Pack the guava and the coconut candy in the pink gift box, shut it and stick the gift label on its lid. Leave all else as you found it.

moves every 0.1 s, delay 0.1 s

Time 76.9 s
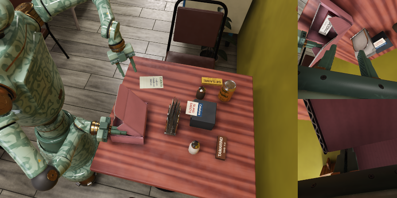C556 R472742366599510494506501600003e404710303 L477698419531591471592479533049e431645501

L500500500
hold
L500500499500501500505
L501500493501503499500
L502500484503507498513
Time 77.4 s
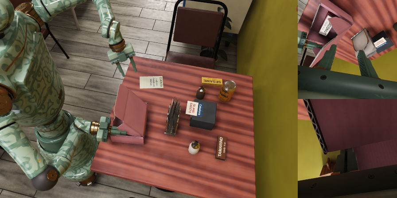C556 R472742366599510494506501600003e404710303 L477698418531591471593478531054e432645500

L504501475504511496500
L505502468505515495508
L505502465505516495500
L505502463505516495505
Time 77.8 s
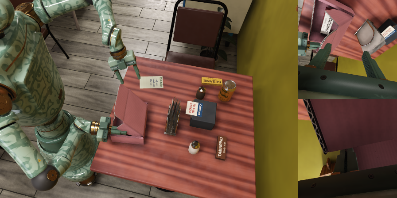C556 R472742366599510494506501600003e404710303 L479699405530591471595471510070e436647488

L504504463505514495500e507504463
L502508464504511496500e505504464
L493513475502507498500e503505477
L485517487
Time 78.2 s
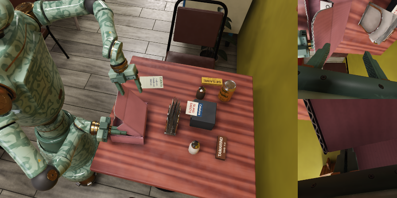C556 R472742366599510494506501600003e404710303 L479703391530591472594467492075e438649474

L481518497499500501500
L480521501500499503500
L485526501500500503500
L491529501500500504500
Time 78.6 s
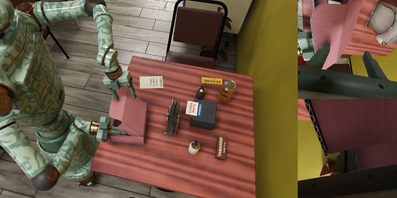C556 R472743366599510494506501600003e404710303 L472711390527592472595469492074e439652475

L498530501500500504500
L503530500500500503492
L505528499500500502500
L507525499500499502490
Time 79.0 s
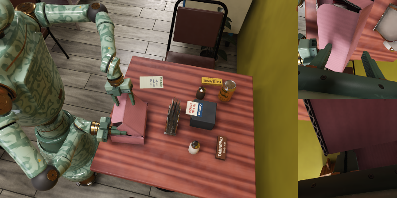C556 R472743366599510494506501600003e404710303 L473722390523593472596474492066e439658474

L507522500
L506518501500500501500
L504510501500500500500
hold
